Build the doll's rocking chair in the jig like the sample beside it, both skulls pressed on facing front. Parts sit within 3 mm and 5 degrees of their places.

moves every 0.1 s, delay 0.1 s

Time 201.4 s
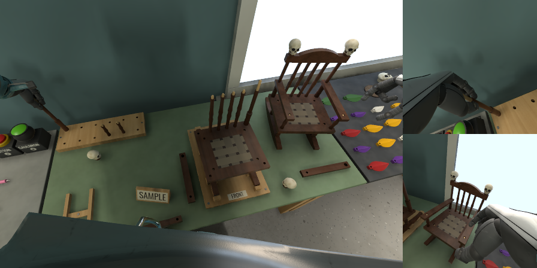C557 R622603341458590496493501600039t515509624i515584625m506544575e622568252 L351626364500600500549500413006t515464625i524443626m506443625e373550275

L504477499
L511479496
L521481494499501500500
L534484490498502501500
L544485487498503501500
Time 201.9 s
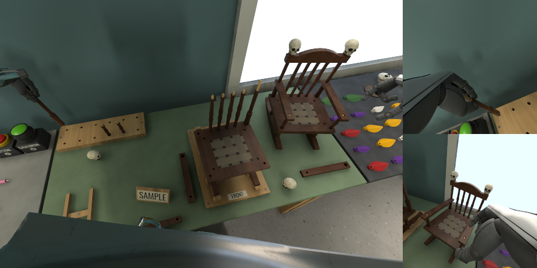C557 R622603341458590496493501600039t515509624i515584625m506544575e622568252 L358615362500600499547499412006t515464625i524443625m506443625e370545270

L549488485
L550489485498502500500
L550489486498503500500e500493501
L551489488498503499500e502495505
L552489488498503499500
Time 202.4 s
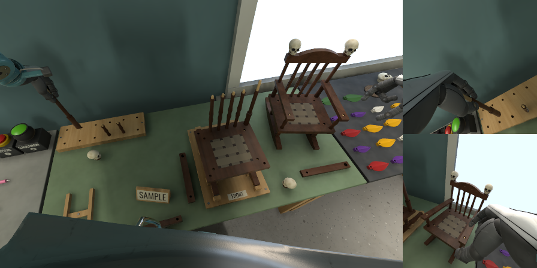C557 R622603341458590496493501600039t515509624i515584625m506544575e622568252 L384609354498600497543498410006t515464625i524443625m506443625e368543267

L552490488
L551488491499503500500
L552489492
L552490494500503499500
L552491495500503499500
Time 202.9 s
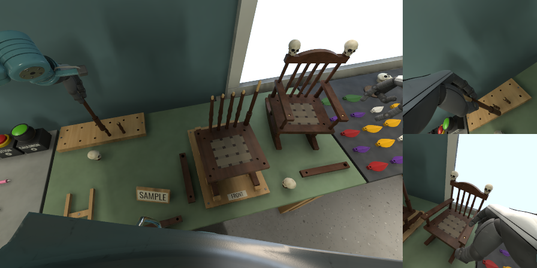C557 R622604341458590496493501600039t515509624i515584625m506544575e622568252 L412603349499600495539496408006t515464625i524443625m506443625e373545276

L553493495500503499500
L553493496501502500500e523505531
L553493497501502500500e526504532
L553493496500503499500e529504531
L553494495500503499500e532505530
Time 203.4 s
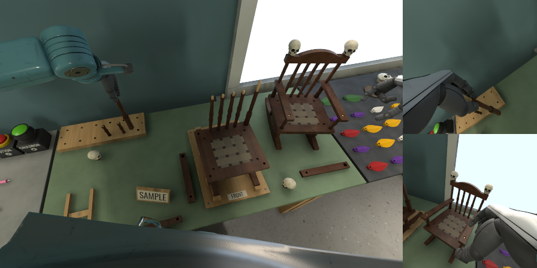C557 R622604341458591496493501600039t515509624i515584625m506544575e622568252 L437599347499600497535497406006t515464625i524443625m506443625e382548289

L553493495501503499500e535504529
L553493496501503500500
L552492496500503500500
L552491495500502499500
L552491495501502499500
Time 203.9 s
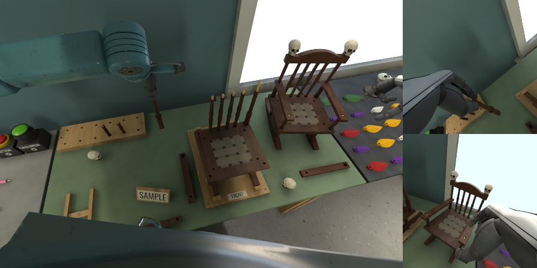C557 R622604341458591496493501600039t515509624i515584625m506544575e622568252 L468595345500600498529498404006t515464625i524443625m506443625e406550306

L552492496501503500500e547497518
L550495496501503500500e546496514
L539500497e535498509
L525505498501501499500e522503504
L512507499
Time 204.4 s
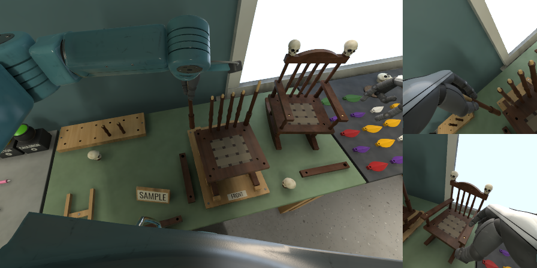C557 R622604341458590496493501600039t515509624i515584625m506544575e622568252 L492593343500600499526499403006t515464625i524443625m506443625e426550313

L505507499500501499500
L502505500
L500503500
hold
hold
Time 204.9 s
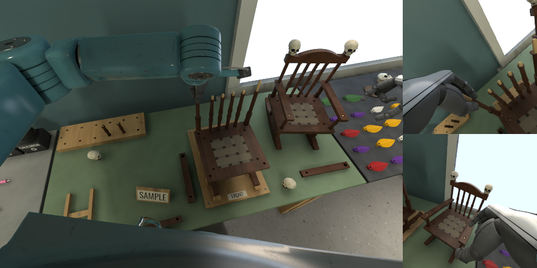C557 R622604341458590496493501600039t515509624i515584625m506544575e622568252 L495595343501600499525499403006t515464625i524443625m506443625e427551313

L500500500
hold
L500501500
L500505500
L501509500499500500500
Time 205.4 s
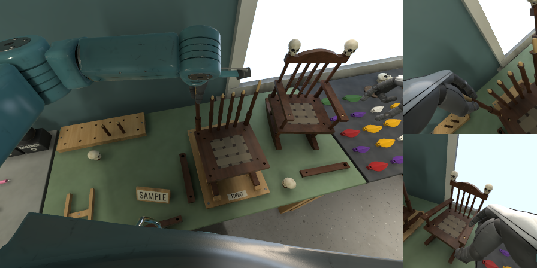C557 R622604341458590496493501600039t515509624i515584625m506544575e622568252 L495596343501600499525499403006t515464625i524443625m506443625e427552313

L501509500
L501507500
L500506500
L500507500
L499508500
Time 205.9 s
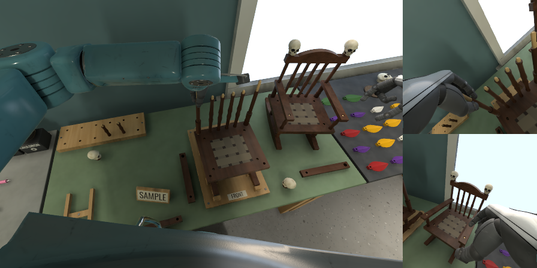C557 R622604341458590496493501600039t515509624i515584625m506544575e622568252 L495600343501600498525498403006t515464625i524443625m506443625e428554312

L500507500
L500504501
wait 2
Lt500498499
Lt500499500i500501500m500501500
Lt500501500i500499500m500499500
Lt500501500i500498500m500498500
Lt500502500i500497500m500497500
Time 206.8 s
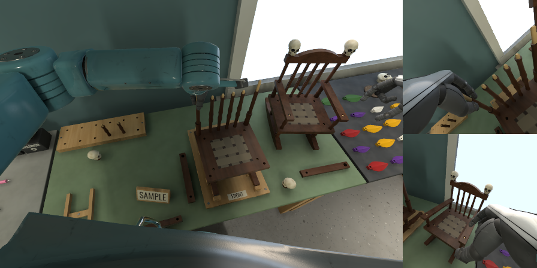C557 R622604341458590496493501600039t515509624i515584625m506544575e622568252 L495602343501600498525498403008t515465625i524442626m506442625e427555312

Lt500503500i500497500m500497500
Lt500506500i500495500m500494500
Lt500506500i500494500m500494500
hold
hold
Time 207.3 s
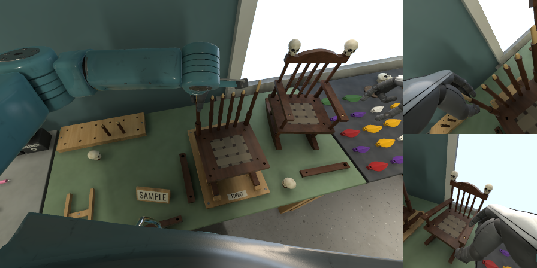C557 R622604341458590496493501600039t515509624i515584625m506544575e622568252 L495602343501600498525498403020t515471625i524436625m506436625e427555312

hold
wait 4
L500498500
L500496500
L500490500
L500484500
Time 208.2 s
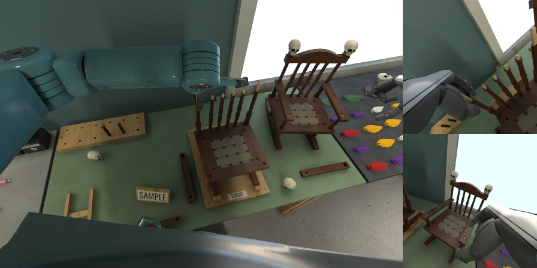C557 R622604341458590496493501600039t515509624i515584625m506544575e622568252 L495601343501600498525498403022t515472625i524434626m506435625e428555312

L500475500
L500468500e500476504
L497469500500502501500e496469504
L492476501500503501500e491475502
L484492503500505500500
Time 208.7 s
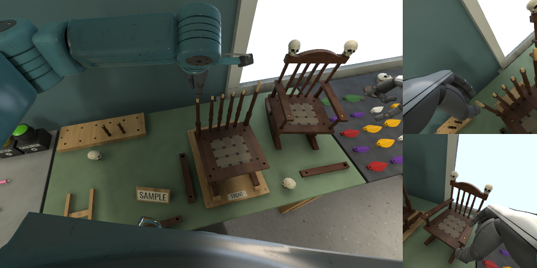C557 R622604341458590496493501600039t515509624i515584625m506544575e622568252 L493586343500600499522499403022t515472625i524434626m506435625e426543314

L475507506500507500500
L467520508500509500500
L461527509500510500500
L458530509500511500500
L458530510500511500500
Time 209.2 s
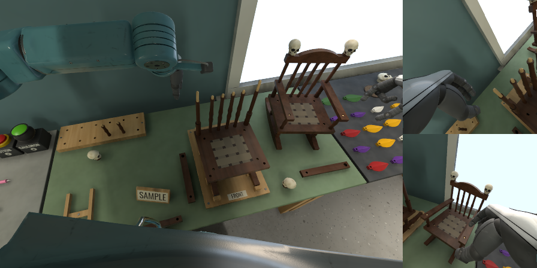C557 R622603341458590496493501600039t515509624i515584625m506544575e622568252 L478594347500600499508499400022t515472625i524434626m506435625e410546309

L458529510500512500500e458505474
L457528509500512500500e462502473
L457527509501511499500e467502473
L457529510500511499500
L458529510500511500500
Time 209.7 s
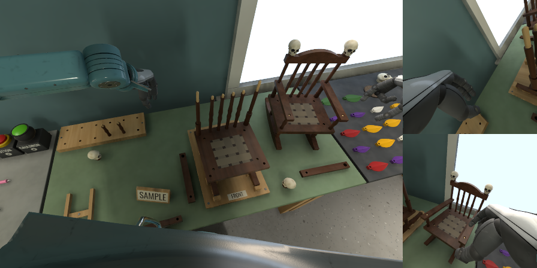C557 R622604341458590496493501600039t515509624i515584625m506544575e622568252 L453612352500600499484499401022t515472625i524434626m506435625e386550292

L459530510501511500500
L459530510501512500500
L458530510500512500500
L458529509500512500500
L458528509500511500500
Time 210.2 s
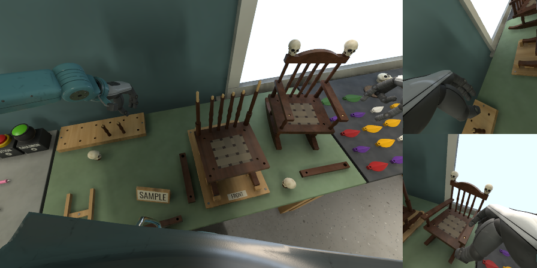C557 R622604341458590496493501600039t515509624i515584625m506544575e622568252 L431628357500600499464499407022t515472625i524434626m506435625e379551283

L460527509501511500500
L463527509501510500500
L472524507501508500500
L484520505501505500500
L493515502500503500500
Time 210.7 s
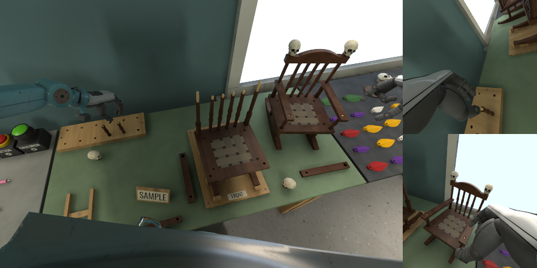C557 R622604341458590496493501600039t515509624i515584625m506544575e622568252 L414641361500600500450500413022t515472625i524434626m506435625e380555283

L497511501500502500500e505504505
L499506500e503501504
L500502500e501500501
Le500501500
hold
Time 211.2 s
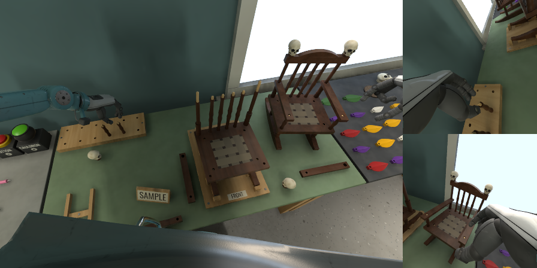C557 R622604341458590496493501600039t515509624i515584625m506544575e622568252 L413644361500600500449500414022t515472625i524434626m506435625e381557285

L500501500
L500508500500501501500
L501517501
L501522501
L500522500
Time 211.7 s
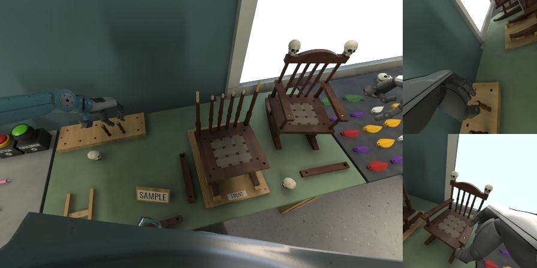C557 R622604341458590496493501600039t515509624i515584625m506544575e622568252 L413650361500600500448499415022t515472625i524434626m506435625e383561286

L500517500
L500512500
L500507500
hold
hold
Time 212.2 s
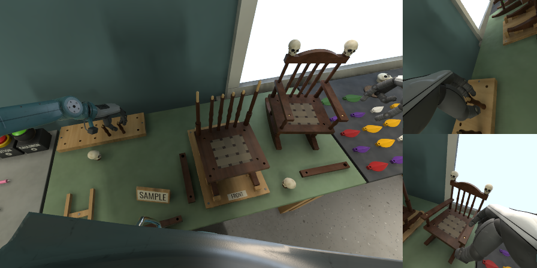C557 R622604341458590496493501600039t515509624i515584625m506544575e622568252 L413656361499600500448500415022t515472625i524434626m506435625e386565286

Lt500496500i500503500m500502500
Lt500494500i500506500m500505500
Lt500494500
Lt500494500i500506500m500505500
Lt500495500i500506500m500505500
Lt500495500i500506500m500505500
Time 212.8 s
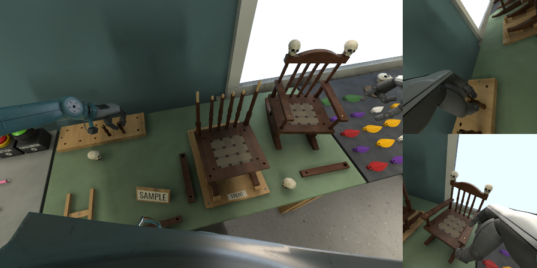C557 R622604341458590496493501600039t515509624i515584625m506544575e622568252 L413656361499600500448500415008t515464625i524442626m506441625e386565286

Li500506500m500505500
Lt500497499i499502499m500501499
L500500500t501496498
hold
hold
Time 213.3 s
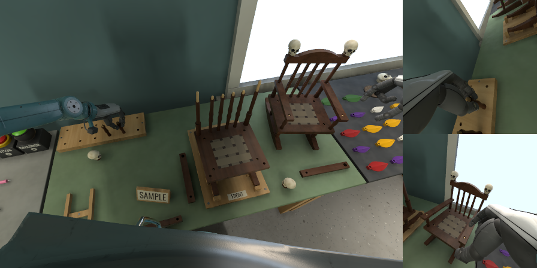C557 R622604341458590496493501600039t515509624i515584625m506544575e622568252 L413656361499600500448500415005t515463624i524444626m506442625e386565286

Lt500497499
hold
L500499500
L500493500
L500485500
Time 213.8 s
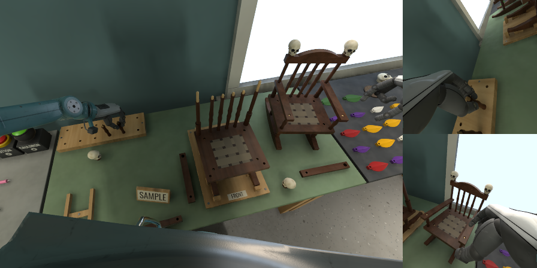C557 R622604341458590496493501600039t515509624i515584625m506544575e622568252 L413655361499600500448500415005t515463624i524444626m506442625e386565286

L501479500
L504477498
L511478494500501500500
L520480490500502500500e493481500
L532482484500502500500
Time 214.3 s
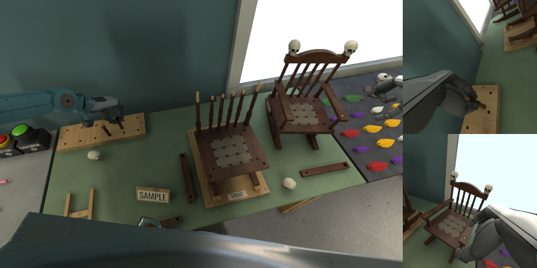C557 R622604341458590496493501600039t515509624i515584625m506544575e622568252 L417644360499600500447500415005t515463624i524444626m506442625e381557285

L541484478500502500500
L546486475499503499500
L547486475500503499500
L547487475500502500500
L547486475500502500500
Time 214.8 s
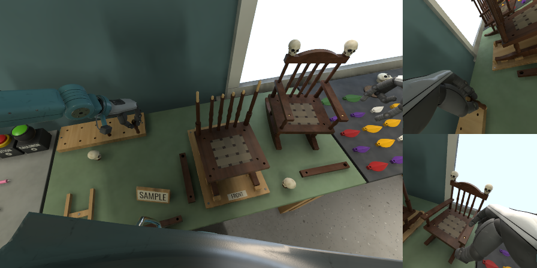C557 R622604341458590496493501600039t515509624i515584625m506544575e622568252 L442635347499600500443500418005t515463624i524444626m506442625e380554284

L547485476500503500500
L547484476500503500500
L546485476500503500500e514505514
L546484476500503500500e518505517
L547484477500503500500e522507519
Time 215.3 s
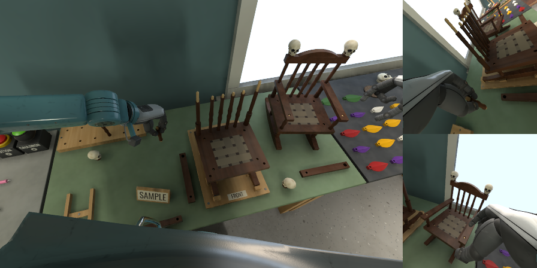C557 R622604341458591496493501600039t515509624i515584625m506544575e622568252 L467627334499600501439500421005t515463624i524444626m506442625e386558290

L548486477500503500500e526509521
L549487478500503500500e532510522
L550488480499503500500e536511522
L551491482499503500500e542510522
L552494484500503500500e546509521
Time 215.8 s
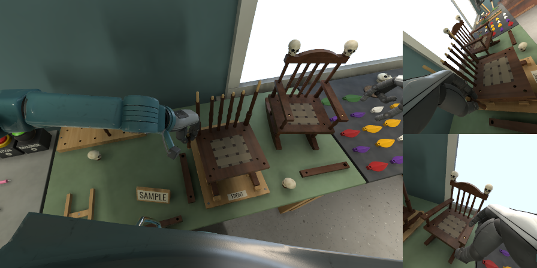C557 R622604341458591496493501600039t515509624i515584625m506544575e622568252 L493620323499600500434499424005t515463624i524444626m506442625e404563302

L553496488500503500500e549509518
L553498490500503499500e551508514
L554499491500502499500e552507510
L554499492500502500500e553505506
L554499492500503500500e553504502
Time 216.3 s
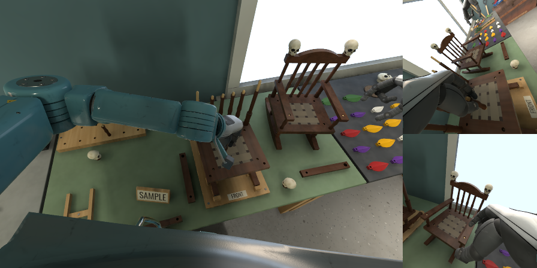C557 R622603341458591496493501600039t515509624i515584625m506544575e622568252 L519619318499600500431500427005t515463624i524444626m506442625e426566308

L553499492500503499500e552502498
L551501492500502499500e549502495
L548504492500502499500e546502492
L534507493500502500500
L519509496
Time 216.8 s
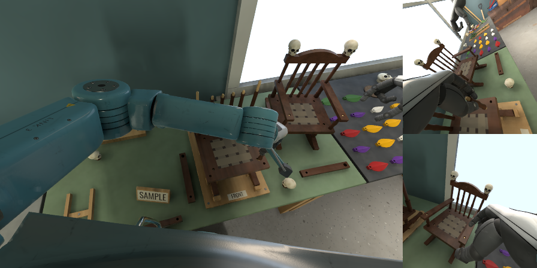C557 R622604341458590496493501600039t515509624i515584625m506544575e622568252 L547621313499600500428499431005t515463624i524444626m506442625e456568306

L508509499
L503507500500501499500e501509495
L500504500e499508496
L500502500
hold
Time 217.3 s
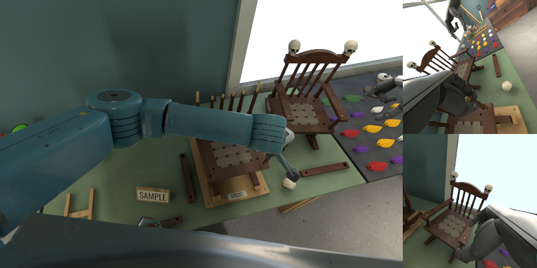C557 R622604341458590496493501600039t515509624i515584625m506544575e622568252 L549624313499600500427499431005t515463624i524444626m506442625e458571304

hold
L500502501501500499500
L500503501502500499500
L499504501502500499500
L500505501502500499500
